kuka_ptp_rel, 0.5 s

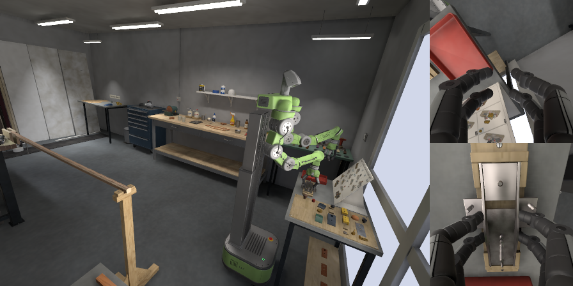R joints -51 -12 53 60 136 126 7, 336 124 30, -1 0 -100, -100 0 1, 46, tips 18 -31 146, 18 31 146, -18 31 146, -18 -31 146. L joints 38 -4 75 42 118 150 -43, 441 476 176, 0 0 -100, 54 84 -1, 26, tips 18 21 146, 18 -21 147, -18 -21 147, -18 21 147. Torso joints 828. Base. Camera 278 -1432 766, -44 84 -32, 87 49 8

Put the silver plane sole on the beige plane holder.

R: PTP_REL {A1 0.02, A2 0.37, A3 -0.82, A4 0.71, A5 -0.26, A6 0.43, A7 -0.29}
R: GRIP(62.5)
R: SET_thumb({thumb_x 0.0, thumb_y -17.3, thumb_z 2.8})
R: SET_index({index_x 0.0, index_y 22.3, index_z 4.4})
R: SET_middle({middle_x 0.0, middle_y 22.3, middle_z 4.4})
R: SET_ring({ring_x 0.0, ring_y -22.3, ring_z 4.4})
L: PTP_REL {A1 -0.02, A2 0.05, A3 -0.02, A4 -0.04, A5 -0.01, A6 0.00, A7 0.01}
L: GRIP(25.5)
